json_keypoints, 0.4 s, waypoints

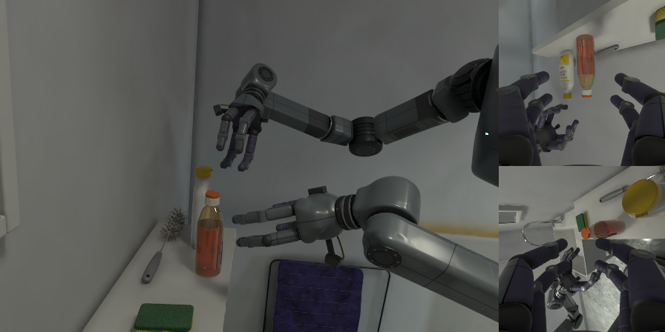R 679 -100 1196, 19 74 -65, -13 -63 -76, 47, tips 22 -33 176, 22 33 176, -22 33 176, -22 -33 176. L 599 36 1088, 74 -54 -40, 61 79 6, 111, tips 22 65 176, 22 -65 176, -22 -65 176, -22 65 176. Camera 636 735 1375, 0 -97 -23, -100 -2 9
{"right": {"points": [657.2, -188.7, 1273.8, 683.8, -78.8, 1221.5, 675.2, -121.1, 1170.7], "thumb": [22.1, -33.0, 176.0], "index": [22.1, 32.8, 175.7], "middle": [-22.1, 32.8, 175.7], "ring": [-22.1, -32.8, 175.7]}, "left": {"points": [510.2, 100.4, 1136.9, 638.9, 87.7, 1092.4, 558.9, -16.3, 1084.5], "thumb": [22.1, 65.3, 175.9], "index": [22.1, -65.3, 176.0], "middle": [-22.1, -65.3, 176.0], "ring": [-22.1, 65.2, 176.0]}}

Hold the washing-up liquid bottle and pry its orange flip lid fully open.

{"right": {"points": [660.9, -183.0, 1271.2, 688.4, -73.6, 1218.2, 678.0, -116.2, 1167.4], "thumb": [22.1, -32.7, 175.9], "index": [22.1, 32.7, 176.1], "middle": [-22.1, 32.7, 176.1], "ring": [-22.1, -32.7, 176.1]}, "left": {"points": [519.7, 99.3, 1135.4, 647.5, 90.1, 1087.4, 571.9, -17.4, 1086.8], "thumb": [22.1, 65.9, 176.2], "index": [22.1, -65.3, 175.8], "middle": [-22.1, -65.3, 175.8], "ring": [-22.1, 65.3, 175.8]}}
